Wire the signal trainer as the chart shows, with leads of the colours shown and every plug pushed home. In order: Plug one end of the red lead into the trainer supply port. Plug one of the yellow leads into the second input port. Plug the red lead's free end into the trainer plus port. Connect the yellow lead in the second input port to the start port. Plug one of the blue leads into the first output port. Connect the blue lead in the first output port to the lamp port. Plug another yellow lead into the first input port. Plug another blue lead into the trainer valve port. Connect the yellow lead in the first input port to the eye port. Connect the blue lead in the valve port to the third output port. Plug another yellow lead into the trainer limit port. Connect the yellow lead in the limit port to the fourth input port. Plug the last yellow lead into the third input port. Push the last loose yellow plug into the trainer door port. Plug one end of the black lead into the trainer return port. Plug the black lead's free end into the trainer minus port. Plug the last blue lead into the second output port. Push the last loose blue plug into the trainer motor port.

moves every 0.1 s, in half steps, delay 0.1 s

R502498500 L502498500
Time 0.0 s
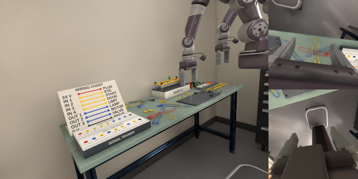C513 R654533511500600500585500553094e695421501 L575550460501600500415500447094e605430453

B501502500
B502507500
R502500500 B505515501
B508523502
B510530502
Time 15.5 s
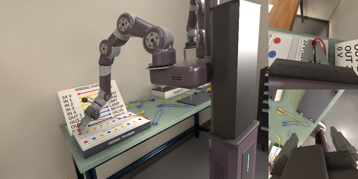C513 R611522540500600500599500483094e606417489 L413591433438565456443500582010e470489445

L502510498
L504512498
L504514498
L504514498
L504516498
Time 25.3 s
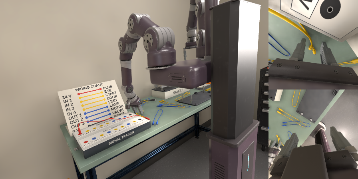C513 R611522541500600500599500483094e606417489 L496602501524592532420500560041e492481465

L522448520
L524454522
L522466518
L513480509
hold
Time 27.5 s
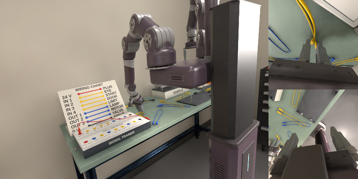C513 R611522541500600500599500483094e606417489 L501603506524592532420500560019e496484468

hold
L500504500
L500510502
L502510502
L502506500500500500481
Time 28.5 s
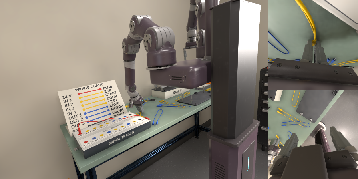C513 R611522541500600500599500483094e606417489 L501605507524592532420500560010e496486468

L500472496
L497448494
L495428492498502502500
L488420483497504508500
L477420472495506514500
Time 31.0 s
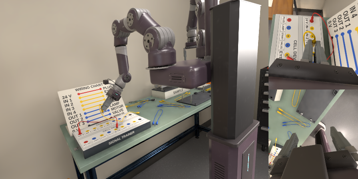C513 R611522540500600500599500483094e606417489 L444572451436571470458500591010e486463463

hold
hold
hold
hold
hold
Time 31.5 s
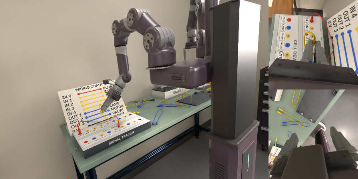C513 R611522541500600500599500483094e606417489 L444572451436571470458500591010e486463463

L487510491500500502500
L472522484498500504500
L458536478499500506500
L449544475499500506500
L451548474499500506500
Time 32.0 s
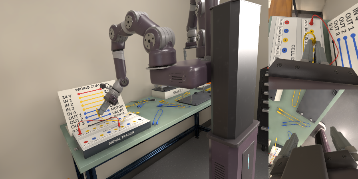C513 R611522541500600500599500483094e606417489 L436580447434568469457500590010e479471460

L460548478499500506500
L477538486
L493524495
L502510500
hold
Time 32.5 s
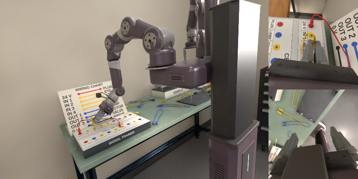C513 R611522540500600500599500483094e606417489 L430588445432566468457500590010e474481459

hold
hold
hold
hold
L500502498
L500506498
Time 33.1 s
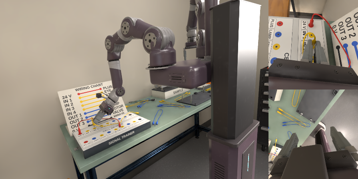C513 R611522540500600500599500483094e606417489 L430589445432566468457500590010e474482459

L500508498
L500510498
L502510498
L502512498
L500512498
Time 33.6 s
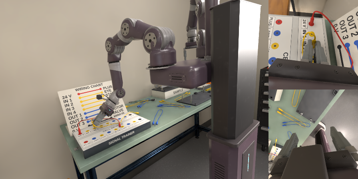C513 R611522540500600500599500483094e606417489 L430591445432566468457500590010e474484459

L500514498
L500514498
L502516498
L500518498
L500518498
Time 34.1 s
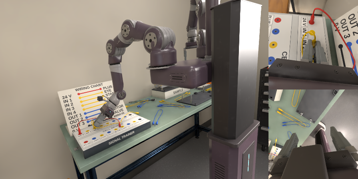C513 R612522540500600500599500483094e606417489 L430593445431565468457499590011e475487459

L502516498
L500514498
L500512498
L500510498
L500508498
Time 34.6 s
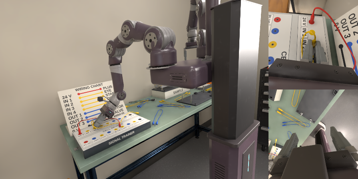C513 R612522540500600500599500483094e606417489 L430594445431564468457499590010e475488459

hold
hold
hold
hold
hold
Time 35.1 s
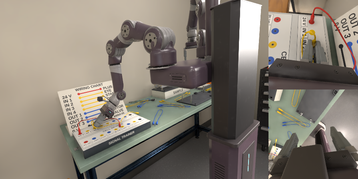C513 R612522540500600500599500483094e606417489 L430594445431565468457500590010e475487459

hold
hold
hold
hold
hold
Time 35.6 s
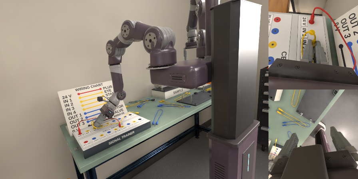C513 R612522540500600500599500483094e606417489 L430594445431565468457500590010e475487459

hold
hold
hold
hold
hold
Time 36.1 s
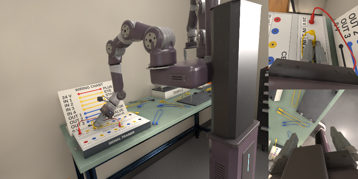C513 R612522540500600500599500483094e606417489 L430594445431565468457500590010e475487459

hold
hold
hold
hold
hold
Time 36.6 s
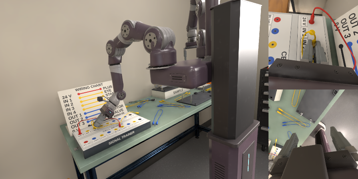C513 R612522540500600500599500483094e606417489 L430594445431565468457500590010e475487459

hold
hold
hold
hold
hold
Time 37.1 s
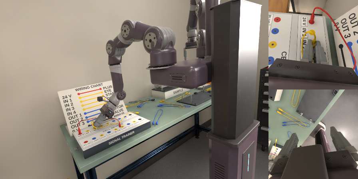C513 R612522540500600500599500483094e606417489 L430594445431565468457500590010e475487459

hold
hold
hold
hold
hold
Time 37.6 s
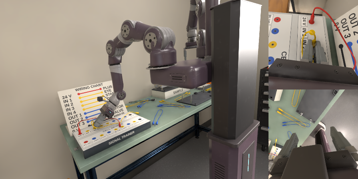C513 R612522540500600500599500483094e606417489 L430594445431565468457500590010e475487459

hold
hold
hold
hold
hold
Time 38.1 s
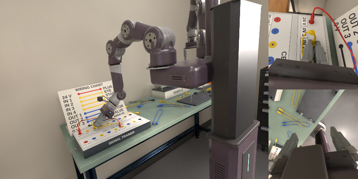C513 R612522540500600500599500483094e606417489 L430594445431565468457500590010e475487459

hold
hold
hold
hold
hold
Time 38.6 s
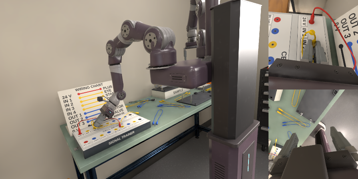C513 R612522540500600500599500483094e606417489 L430594445431565468457500590010e475487459

L500506498
L500504498502502496510
L500504498502502496507
hold
L502500498502500500500
L504496498
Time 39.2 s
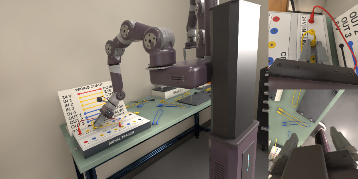C513 R611522541500600500599500483094e606417489 L430594445432566469458500591017e474487459

L508490501
L514480505502500496500
L525462510503500492500
L533444513505500489503
L539428512508496483500
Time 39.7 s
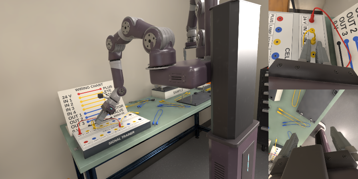C513 R611522541500600500599500483094e606417489 L434588447435569470458499591018e476481460

L543422508512488479500
L550436499516470476500
L560454492518454476500
L566470496522440476500
L569480506526432477500
